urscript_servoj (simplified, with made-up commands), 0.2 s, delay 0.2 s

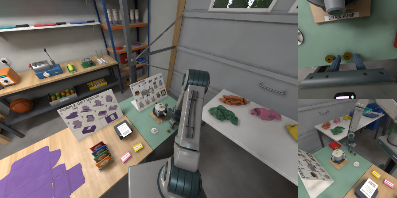R joints 26 48 2 118 -4 14 -47, 452 -176 27, 1 0 -100, 45 -89 0, 42. Torso joints 603. Base. Camera 6 135 821, 72 -13 -68, -18 -98 0
servoj([0.4537, 0.8345, 0.0329, 2.0627, -0.0710, 0.2383, -0.8266])
rq_move(158)
set_torso([0.603])
set_base([0.000, 0.000, 0.0000])

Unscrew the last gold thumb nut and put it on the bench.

servoj([0.3034, 0.7113, -0.1245, 2.0580, 0.2202, 0.3816, -0.3557])
set_base([0.000, 0.000, 0.0002])
